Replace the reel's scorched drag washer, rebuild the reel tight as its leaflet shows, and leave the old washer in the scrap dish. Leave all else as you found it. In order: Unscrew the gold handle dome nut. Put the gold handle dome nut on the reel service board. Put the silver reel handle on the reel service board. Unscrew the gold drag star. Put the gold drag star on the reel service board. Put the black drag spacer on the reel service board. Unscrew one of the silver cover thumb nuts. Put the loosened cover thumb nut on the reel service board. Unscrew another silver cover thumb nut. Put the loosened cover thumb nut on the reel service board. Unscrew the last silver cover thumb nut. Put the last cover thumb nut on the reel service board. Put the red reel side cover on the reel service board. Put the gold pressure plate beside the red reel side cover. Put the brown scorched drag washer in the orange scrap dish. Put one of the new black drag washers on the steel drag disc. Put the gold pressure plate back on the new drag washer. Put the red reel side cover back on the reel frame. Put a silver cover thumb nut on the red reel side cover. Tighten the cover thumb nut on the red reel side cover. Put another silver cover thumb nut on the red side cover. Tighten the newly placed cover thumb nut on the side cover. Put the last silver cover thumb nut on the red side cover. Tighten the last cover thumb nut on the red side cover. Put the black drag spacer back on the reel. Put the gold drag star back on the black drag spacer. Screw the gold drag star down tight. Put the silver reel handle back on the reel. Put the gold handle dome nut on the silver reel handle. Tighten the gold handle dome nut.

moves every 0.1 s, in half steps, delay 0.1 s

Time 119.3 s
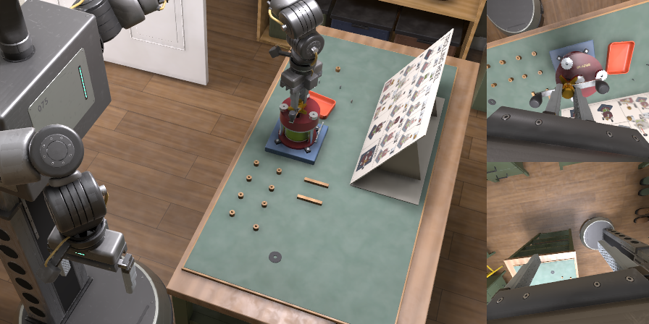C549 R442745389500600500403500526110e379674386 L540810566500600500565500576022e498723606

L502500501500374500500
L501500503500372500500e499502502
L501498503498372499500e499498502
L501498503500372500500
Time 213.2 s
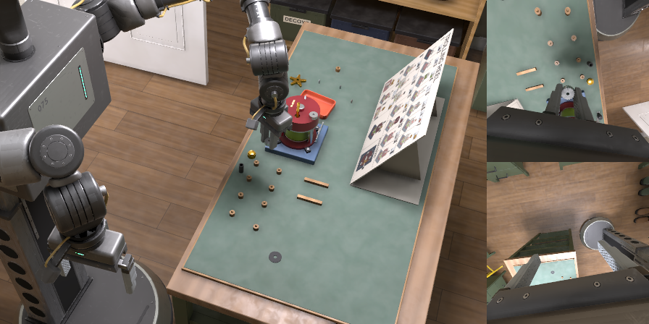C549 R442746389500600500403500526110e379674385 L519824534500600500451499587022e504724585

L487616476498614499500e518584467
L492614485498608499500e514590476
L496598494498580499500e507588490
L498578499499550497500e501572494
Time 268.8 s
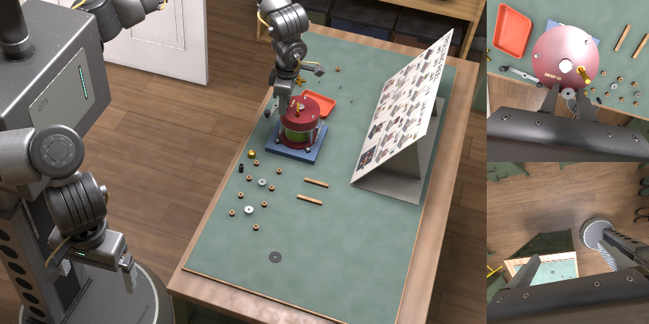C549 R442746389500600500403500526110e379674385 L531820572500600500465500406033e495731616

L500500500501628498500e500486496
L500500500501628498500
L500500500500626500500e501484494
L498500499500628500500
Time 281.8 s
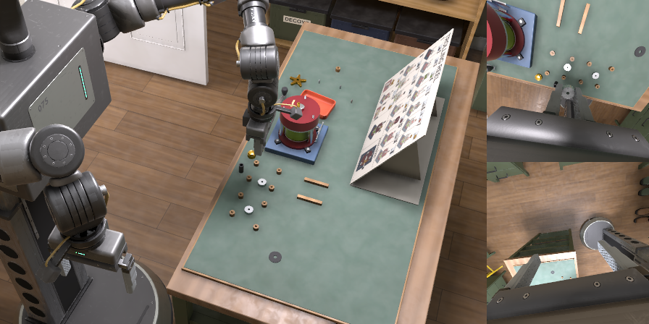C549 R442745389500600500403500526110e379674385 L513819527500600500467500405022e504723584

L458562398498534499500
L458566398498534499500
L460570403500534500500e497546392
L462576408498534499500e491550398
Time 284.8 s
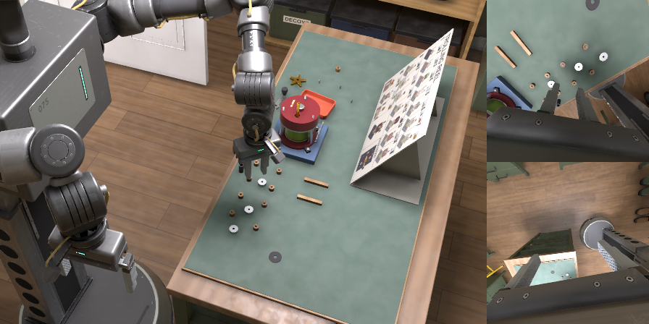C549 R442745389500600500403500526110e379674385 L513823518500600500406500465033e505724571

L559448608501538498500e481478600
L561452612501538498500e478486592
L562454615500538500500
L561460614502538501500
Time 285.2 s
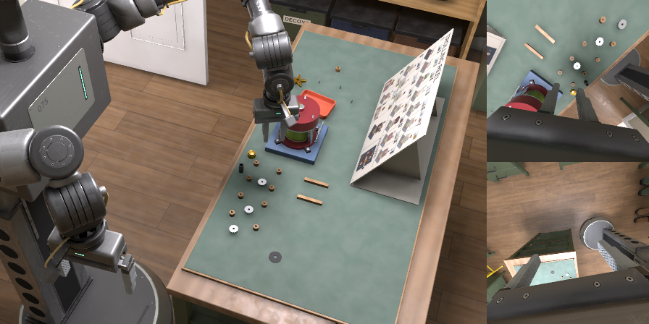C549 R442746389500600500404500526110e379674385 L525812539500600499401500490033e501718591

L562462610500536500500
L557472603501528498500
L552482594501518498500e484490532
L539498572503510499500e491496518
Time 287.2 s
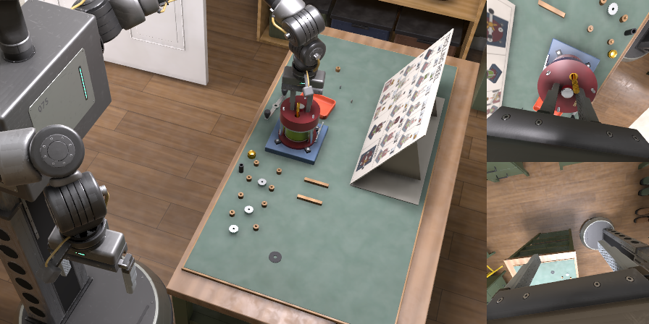C549 R442746389500600500403500526110e379674385 L543821572500600500402500517033e498727607

hold
hold
L500498500
hold
hold
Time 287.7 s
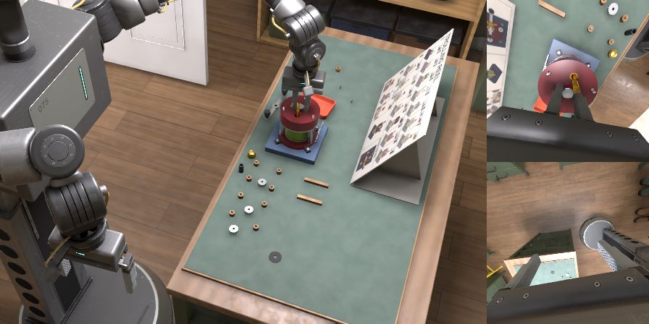C549 R442746389500600500403500526110e379674385 L543821572500600500402500517021e498727607

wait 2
L500476500
L500452500
L500430500
L497424501
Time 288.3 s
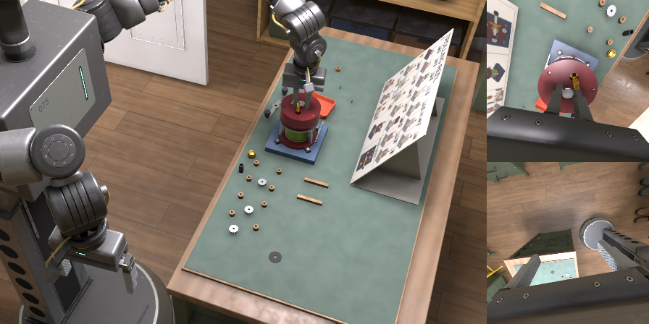C549 R442746389500600500403500526110e379674385 L543815572500600500402500517021e497723607

L498418499
L498418499
L499420497
L498428490e491456487
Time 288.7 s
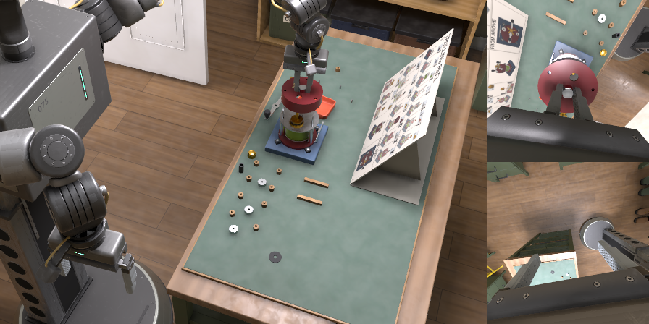C549 R442746389500600500403500526110e379674385 L543801572500600500402500517021e495717608

L498452463e499462470
L495480433e508468451
L491516403e521490434
L491540385e528508424
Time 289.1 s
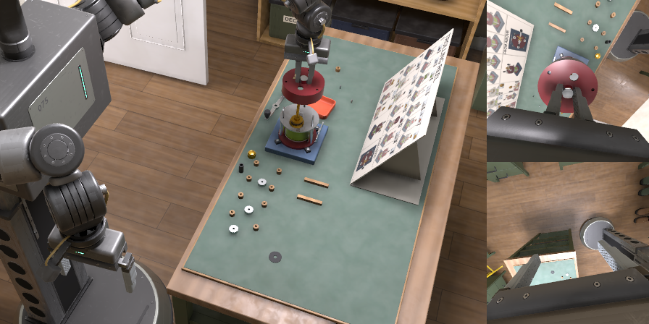C549 R442745389500600500403500526110e379674385 L542791564500600500402500517021e496709599

L490558378
L492564383
L492570387
L490574391
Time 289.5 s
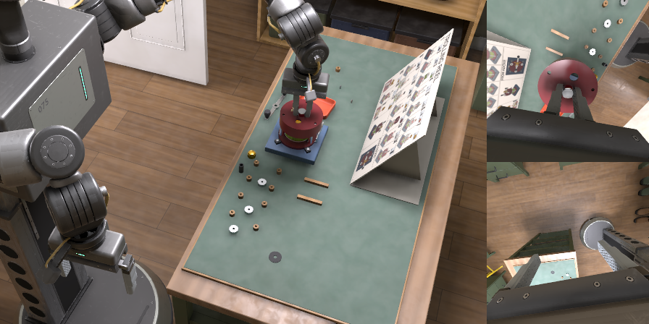C549 R442746389500600500403500526110e379674385 L541801542500600500402500517021e501713586

L490578391
L491580394
L491584395
L491590400
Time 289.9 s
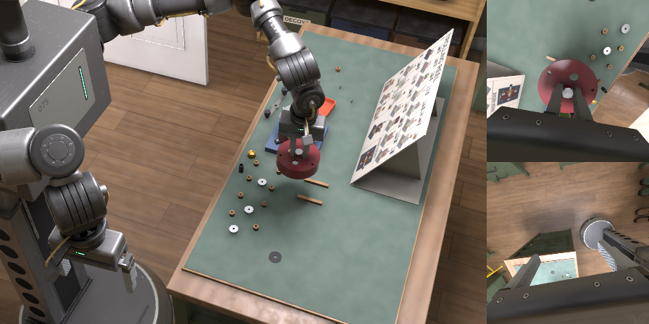C549 R442746389500600500403500526110e379674385 L539816521500600500402500517021e505724567

L492594410
L494592421
L496582445
L497568465
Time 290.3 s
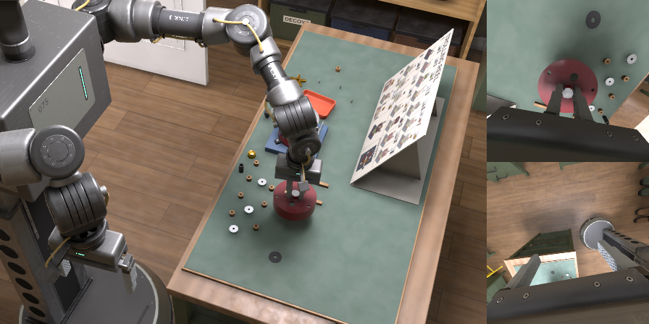C549 R442746389500600500403500526110e379674385 L537837501499600500402499517021e504742545

L500546487
L500526496
L502508501
L499502502500500500511
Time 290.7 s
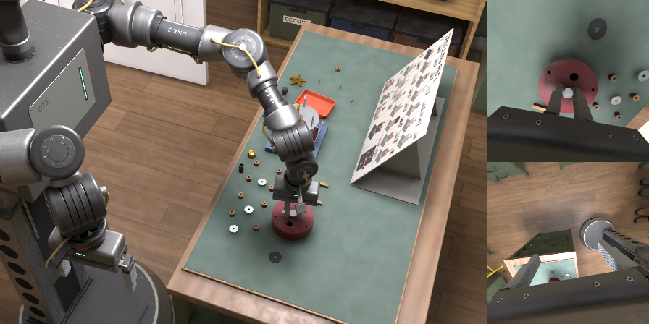C549 R442746389500600500403500526110e379674385 L537845498500600500402500517021e503747542

L499500502
hold
hold
hold
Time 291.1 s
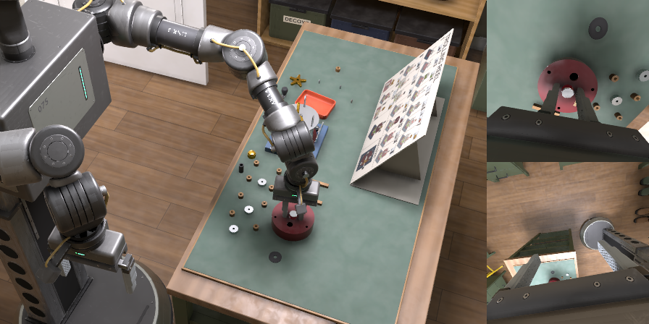C549 R442746389500600500403500526110e379674385 L537846498500600500402500517032e503748542

L500500500
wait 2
L500476500
L500450504500498500500
L501422521500486500500e511438537
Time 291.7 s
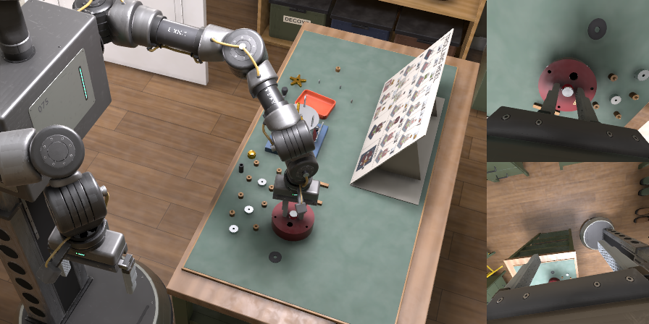C549 R442746389500600500403500526110e379674385 L537841498500600500401500517032e504745543

L501410545500472500497
L505406573500462500500
L506414598500458500500
L505424614499456502500
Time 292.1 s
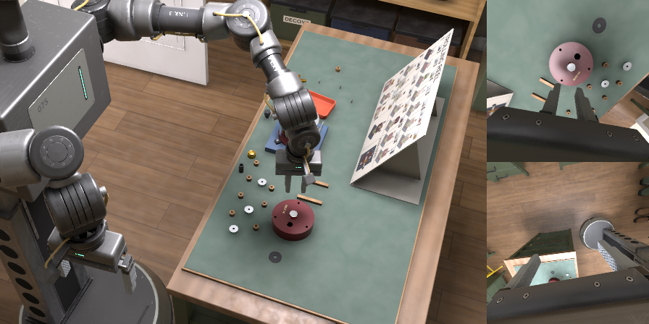C549 R442746389500600500403500526110e379674385 L538826508501600500400501498029e506735553

L506432621499454502500e497454616
L507440623499454502500e487448609
L505444622502456501500e481454604
L504450626502456501497e476466604
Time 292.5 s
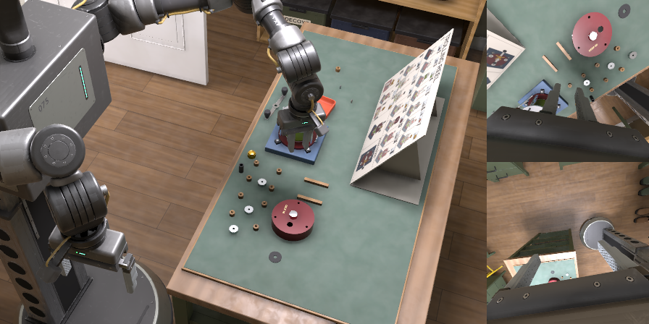C549 R442746389500600500403500526110e379674385 L539812532500600499406500467029e505725577

L505456627502456501500e473478602
L507470623499462502500e473490593
L506482612500472500500e472486577
L505500582500484500500e478486550
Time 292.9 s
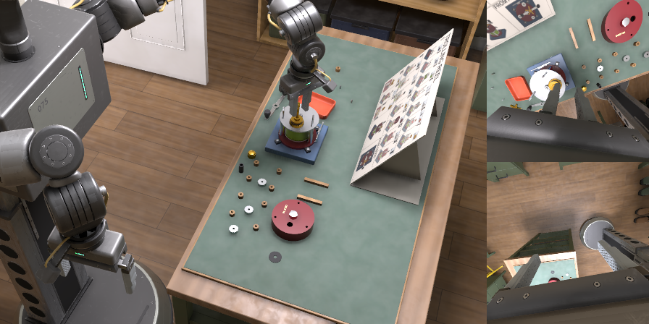C549 R442746389500600500403500526110e379674385 L540804556500600499419500442029e500720597

L503510548
L501510521
hold
L500502500
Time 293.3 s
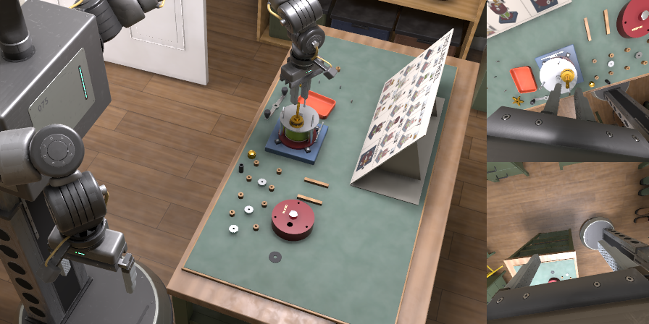C549 R442746389500600500403500526110e379674385 L541806566500600499421500438026e497718605

hold
hold
hold
hold
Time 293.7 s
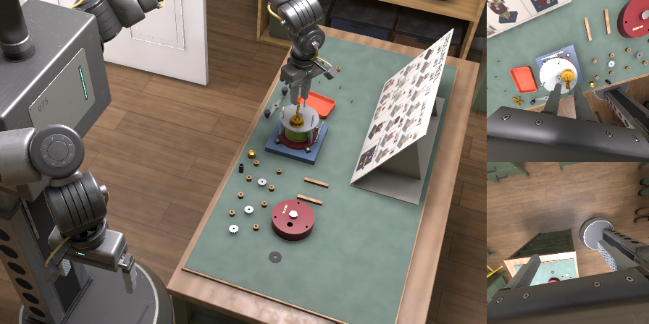C549 R442746389500600500403500526110e379674385 L541806566500600499421500438026e497719605

hold
L500516500
L500534500502500501500
L499552502
L500558500
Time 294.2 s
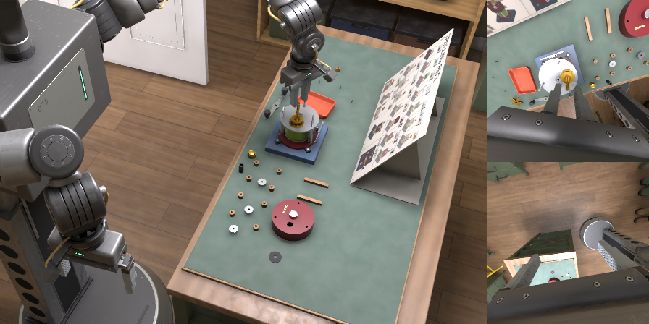C549 R442746389500600500403500526110e379674385 L540810566500600500421500438026e498722604

L500558500
L500552500
L500538500
L498524499
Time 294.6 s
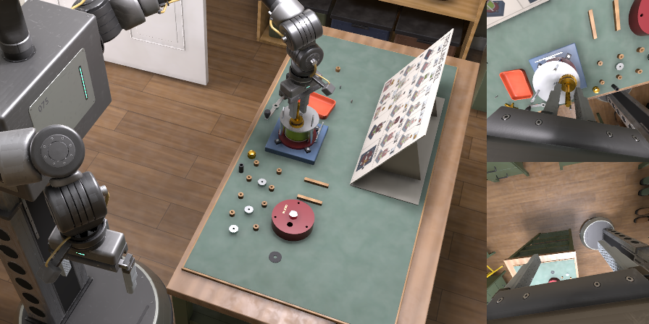C549 R442746389500600500403500526110e379674385 L541820566500600500421500438026e500727604

L500510500
hold
L500500500
L500498500500500500483
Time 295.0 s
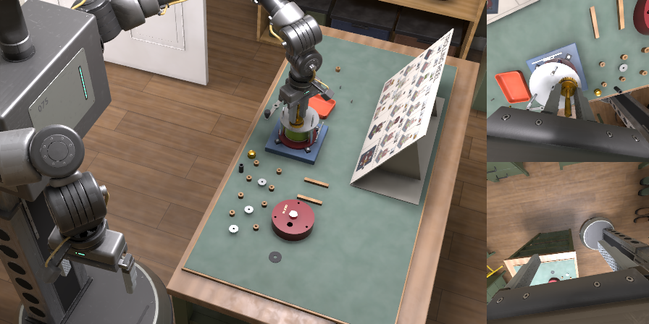C549 R442746389500600500403500526110e379674385 L541824566500600500421500438026e500729604

hold
hold
hold
hold
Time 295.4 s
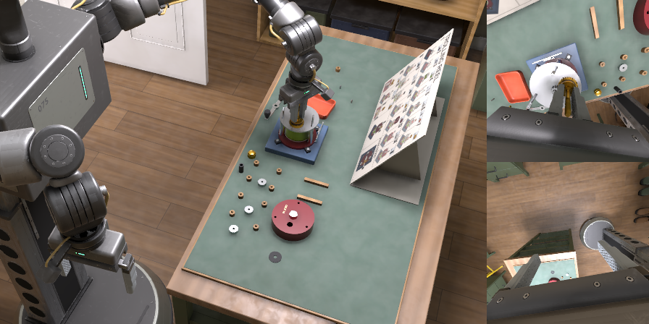C549 R442746389500600500403500526110e379674385 L541823566500600500421500438015e500729604

L498498499
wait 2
L500498500
hold
L500494500
L500484500e496486503
L500470500e495476502
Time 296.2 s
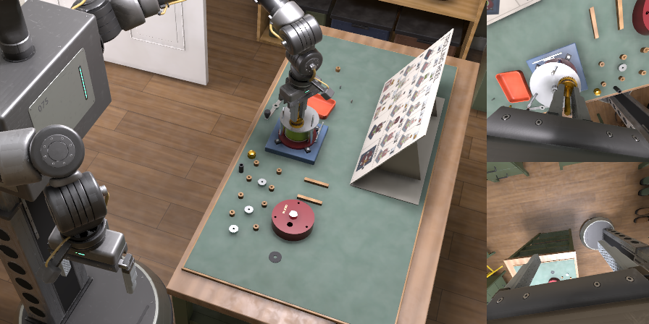C549 R442746389500600500403500526110e379674385 L541822566500600500421500438015e500728604

L500464500
L498468499
L498480499
hold
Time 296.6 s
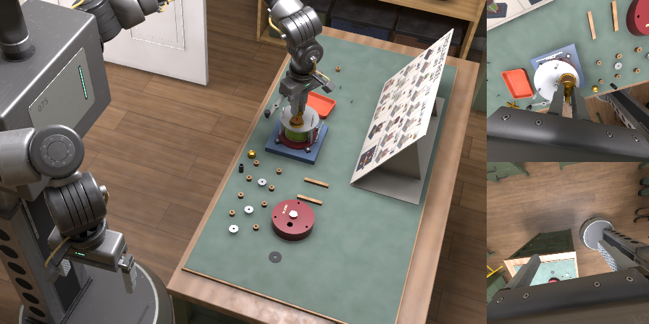C549 R442746389500600500403500526110e379674385 L540816565500600500421500438015e499724604

hold
hold
hold
L500476500
L500452500
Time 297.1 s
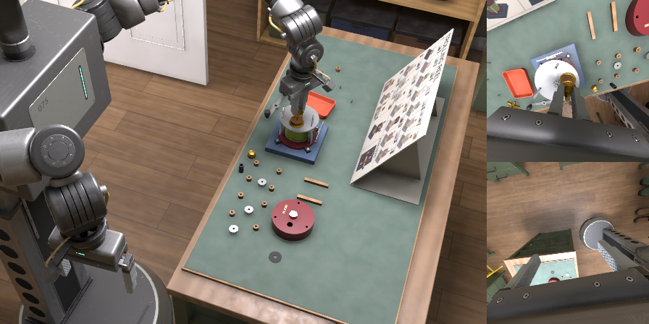C549 R442746389500600500403500526110e379674385 L540815566500600500421500438015e499723604

L500434500498502499500
L497434496500506500500
L496454476500516500500
L498484450500528500500
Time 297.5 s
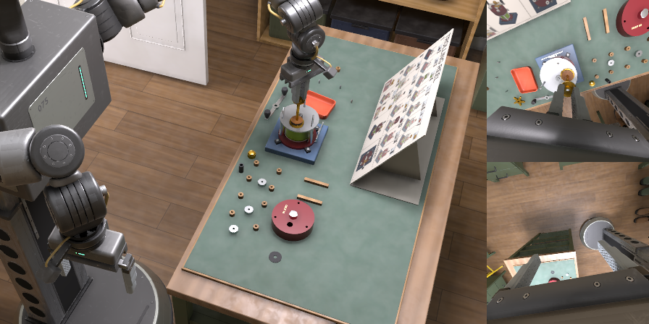C549 R442745389500600500403500526110e379674385 L540804565500600500419500441015e497718605

L495528422500544500500e522502442
L495560404500558500500e529514421
L493584399500566500500e532532415
L494596406500566500500e532556420
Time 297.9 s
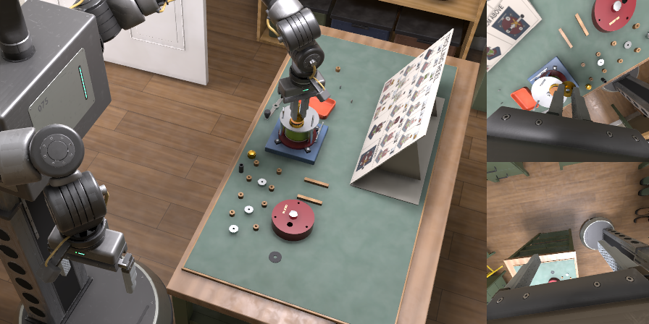C549 R442746389500600500403500526110e379674385 L539810549500600500405500470015e501718594

L493606417498566499500e529574432
L494614430498566499500
L495618446498564499500
L497618461500560500500e513586451
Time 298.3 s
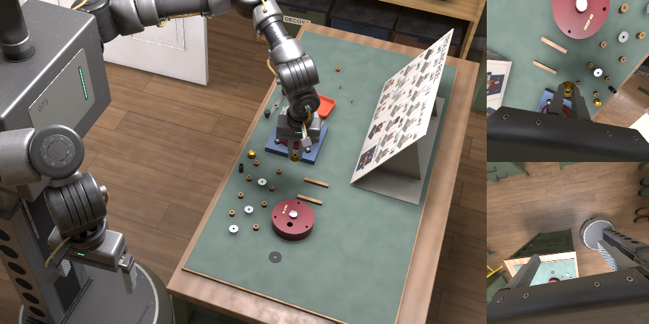C549 R442745389500600500403500526110e379674385 L538835532499600500402499520015e507734576

L500600478499546497500
L500580491499528497500
L500550500499512497500
L499530502500504500500
